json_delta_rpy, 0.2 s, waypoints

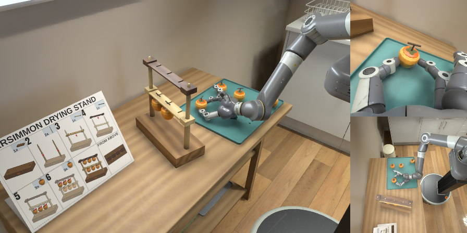R 660 104 836, 93 17 -33, 26 -92 28, 45, tips 0 -34 175, 30 114 165, 0 33 178, -30 114 166. Camera -125 995 1622, 61 -54 -58, -66 -75 1

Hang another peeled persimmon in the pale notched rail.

{"arm": {"position": {"x": 0.0, "y": 0.1, "z": 1.0}, "rotation": {"roll": -0.1, "pitch": 0.0, "yaw": -0.5}, "grip": 0.20, "thumb": {"thumb_x": 0.0, "thumb_y": 7.3, "thumb_z": -1.7}, "index": {"index_x": 0.0, "index_y": -8.0, "index_z": 5.0}, "middle": {"middle_x": 0.0, "middle_y": -9.9, "middle_z": -2.4}, "ring": {"ring_x": 0.0, "ring_y": -8.0, "ring_z": 5.0}}}
